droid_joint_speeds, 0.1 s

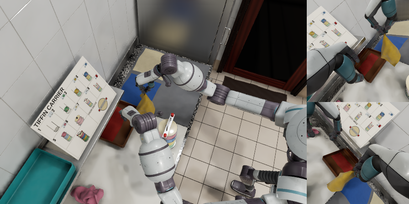R joints 93 13 -23 80 35 -96 3, 921 -100 343, 8 0 -100, 92 40 8, 0, tips 21 44 152, 31 58 153, 6 56 153. L joints 106 32 -55 85 61 -79 19, 900 108 338, 9 -1 -100, -90 42 -8, 50, tips 21 -23 154, 30 -93 155, 6 -93 154. Torso joints 446. Base. Camera 569 598 1519, 20 -47 -86, -92 -39 0

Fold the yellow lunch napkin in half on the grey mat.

[0.00, -0.01, -0.01, 0.00, -0.01, 0.00, 0.00, 1.00, 0.000, 0.000, 0.000, 0.000, 0.000, 0.000, 0.000, 0.000, 0.000, 0.00, 0.01, 0.01, 0.00, 0.01, 0.01, -0.01, 0.58, 0.000, 0.000, 0.000, 0.000, 0.000, 0.000, 0.000, 0.000, 0.000, 0.000, -0.022, -0.090, -0.01]
